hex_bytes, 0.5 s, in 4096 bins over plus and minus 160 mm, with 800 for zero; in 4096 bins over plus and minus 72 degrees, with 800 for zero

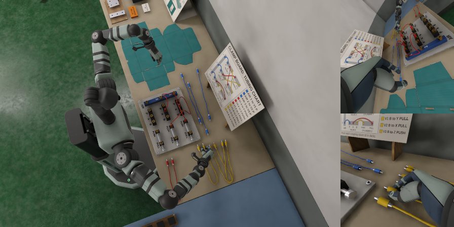R 151 1597 348, -23 71 67, 94 -1 33, 2, tips 14 28 105, 13 50 105, 6 37 61, -8 34 54. L -144 1411 856, -1 100 0, -72 -1 69, 13, tips 13 -22 104, 13 -58 105, 6 -37 62, -8 -33 56. Base. Camera 2408, -4 94 34, 100 4 0

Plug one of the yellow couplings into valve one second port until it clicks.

8C87FD7367FE7F87EAFFF8008008008008008008018027E48008017DC7FC7FE802800800800D88800800800800800800800800800800800800800800800
